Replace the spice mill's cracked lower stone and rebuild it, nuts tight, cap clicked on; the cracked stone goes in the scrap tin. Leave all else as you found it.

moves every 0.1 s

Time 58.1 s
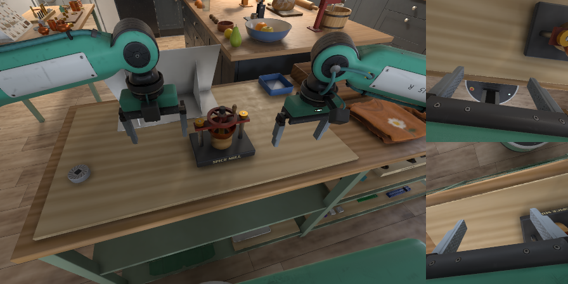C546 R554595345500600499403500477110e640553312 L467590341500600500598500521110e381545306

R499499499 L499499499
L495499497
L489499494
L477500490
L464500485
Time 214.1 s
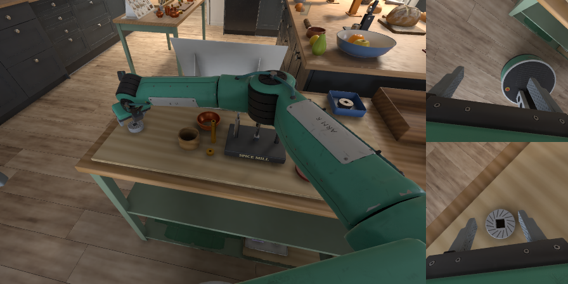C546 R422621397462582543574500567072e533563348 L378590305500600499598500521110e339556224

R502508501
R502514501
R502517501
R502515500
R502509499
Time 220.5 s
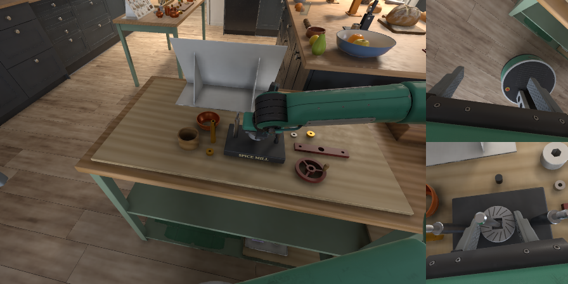C546 R536616376507582557599500488057e623555330 L377590305500600499598500521110e338556224

R500501498
R501503498
R501504498
R501505499
R500505499
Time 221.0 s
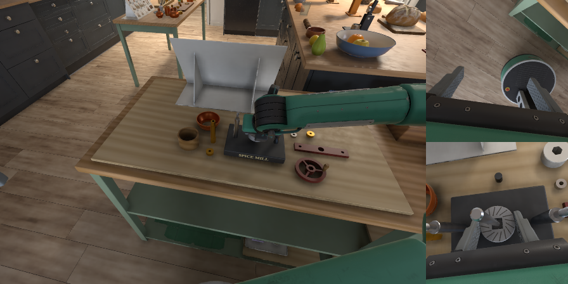C546 R536617376507582557599500488057e623555331 L377590306500600499598500521110e338556224

R501508499e497499502
R501500500500500500500e498499501
Re500503500
hold
R501498498500500500500
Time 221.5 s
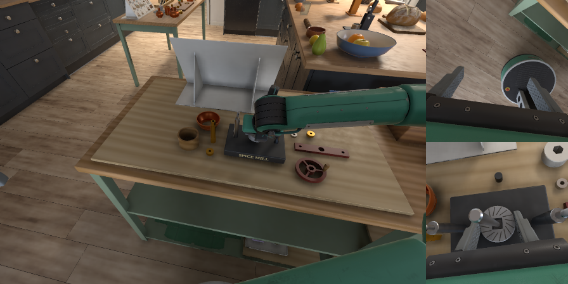C546 R536618376507582557599500488057e623556330 L377590306500600499598500521110e338556224

hold
hold
hold
R500499499
R500499499499500499500
R500501499
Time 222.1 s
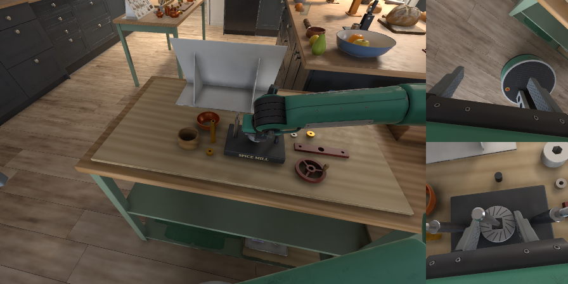C546 R536618375508582557599499488057e623556331 L377590305500600499598500521110e338556224

R500503499
R500505499
R501505499
R501505499
R501505499
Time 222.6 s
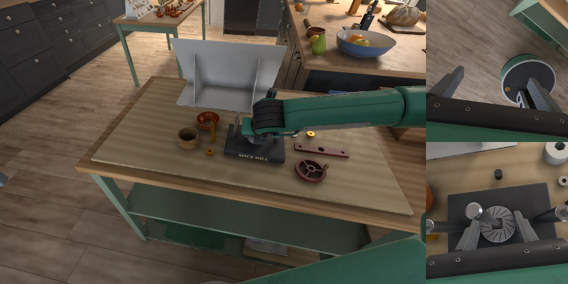C546 R536621375508582557599499488057e622557331 L377590305500600499598500521110e338556224

R501505499
R501503499
hold
hold
R500499499501500500515
hold
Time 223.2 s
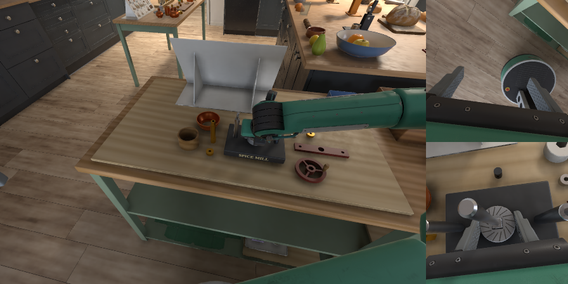C546 R536622375508582557599499488057e622558331 L377590305500600499598500521110e338556224

hold
R501500499
hold
hold
R501498499
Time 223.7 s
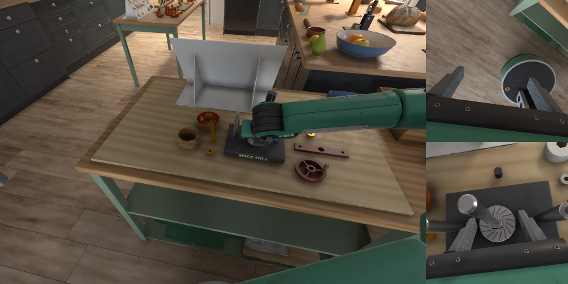C546 R536622375508582557599499488072e622558331 L377590306500600499598500521110e338556224

R501493499
R501486500
R500474499
R500462499e503481497
R500452499
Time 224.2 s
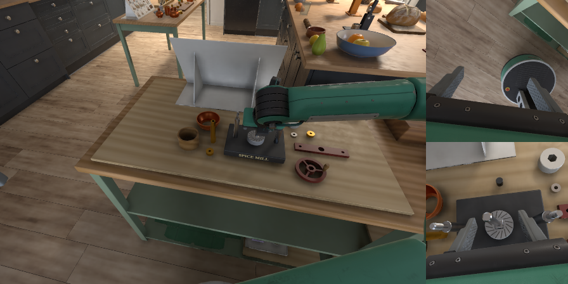C546 R536609375507582557599499488072e623553330 L377589305500600499598500521110e338556224

R500447499
R502447500499500501500
R506453503e504481493
R517468510e510489489
R529485519e515499485
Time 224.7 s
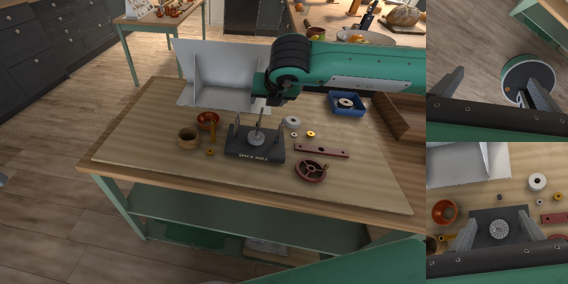C546 R539588378507582557599500488072e626544326 L377590306500600499598500521110e339556224

R538504525500501500500e520508482
R541516528501502500500
R541524527501502500500
R540528526
R538531525500502500500
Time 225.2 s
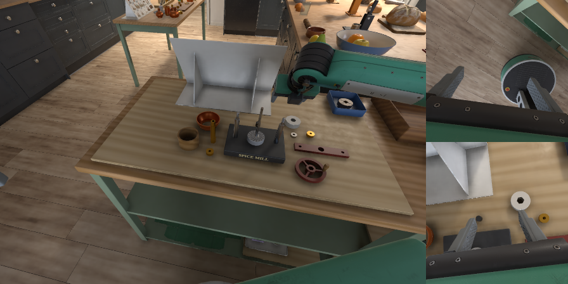C546 R561598393508582557599500485072e636550317 L377590306500600499598500521110e338556224

R537532524
R534534523e506510493
R530534520501501499500
R523530515
R517525510500501500500
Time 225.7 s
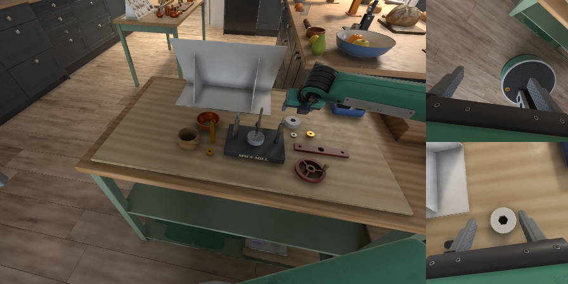C546 R576616404510582556599499483072e640557313 L377590306500600499598500521110e338556224

R510518506
R504512502
R501505500
hold
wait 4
R499499499
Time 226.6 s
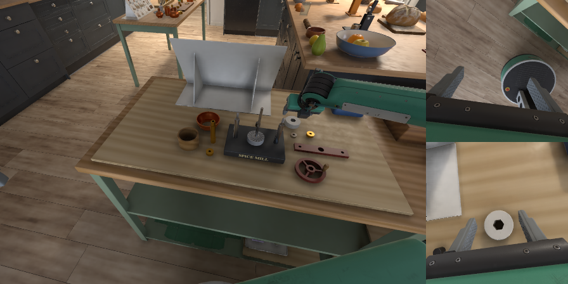C546 R578620406510582556598500483072e640558313 L377590306500600499598500521110e338556224

hold
R499499499
hold
hold
R500504499
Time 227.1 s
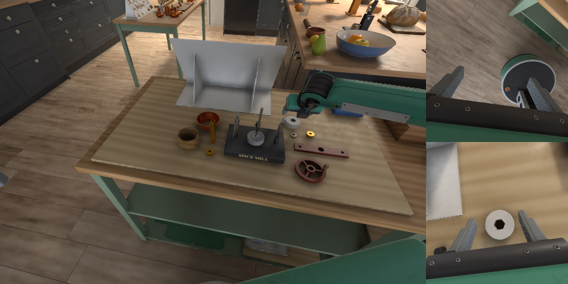C546 R578620406510582556598500483072e640558313 L377590306500600499598500521110e338556224

R500509499
R500516499
R500519499
R501517499
R501510499
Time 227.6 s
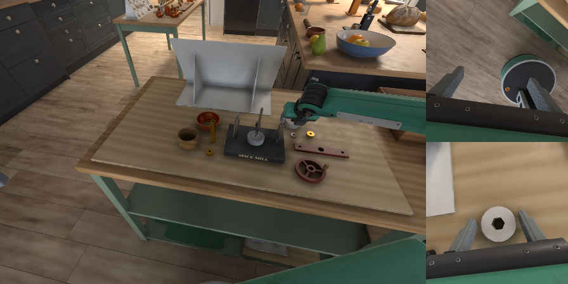C546 R578629405510582556598500483072e639561314 L377590306500600499598500521110e338556224

R500504499
R500501499
hold
R501499499501500500460
R501498499501500500460
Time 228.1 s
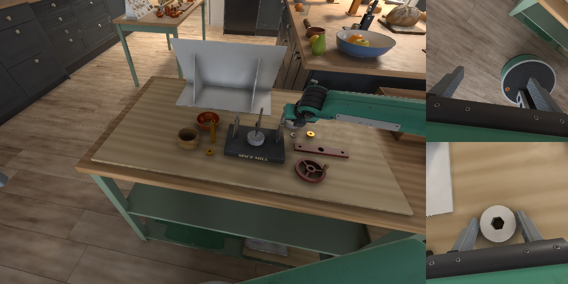C546 R578630405510582557598500483058e639562314 L377590306500600499598500521110e338556224

R500499499500500500460e499497502
R500499500500500500490e498496503
R500499500500500500490
R500499499500500500490
hold
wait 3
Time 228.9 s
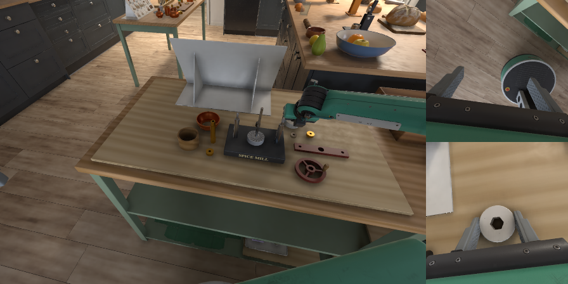C546 R578630405510582557598499483057e639560314 L377590306500600499598500521110e338556224

R500493499
R500486499
R497474497
R493464494
R487456489
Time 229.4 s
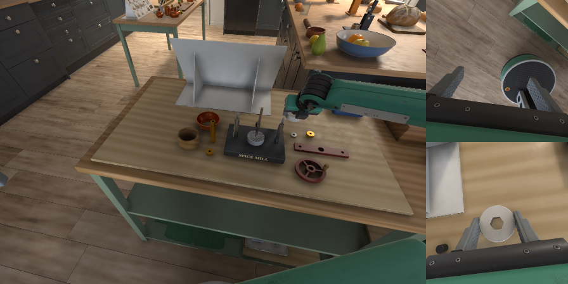C546 R575618404510582557598500483057e640558313 L377590305500600499598500521110e338556224

R481454485
R475456482e495486506
R471459479e492485509
R468463477e490484511
R465466475e487486514
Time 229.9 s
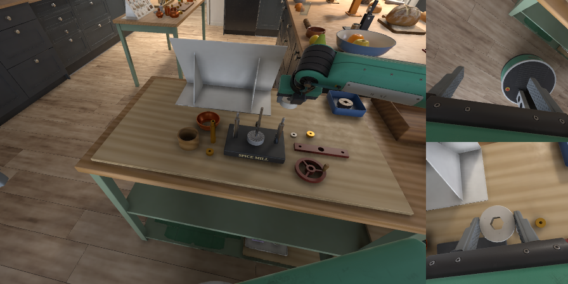C546 R563598395510582557599500483057e637551316 L377590305500600499598500521110e338556224

R463468474e483484517
R462473473e482485518
R462477473e479484519
R463482473
R468490476
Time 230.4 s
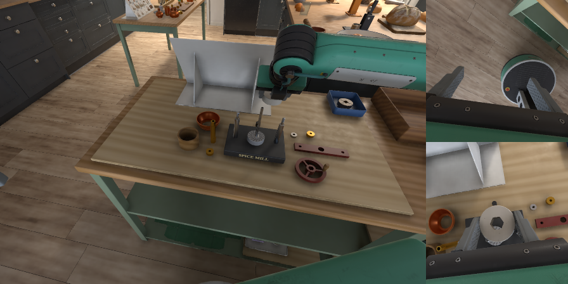C546 R542584380511582557598499483057e627543325 L377590306500600499598500521110e338556224

R476497481500500501500
R486503489
R494506495
R498504497
R500501498
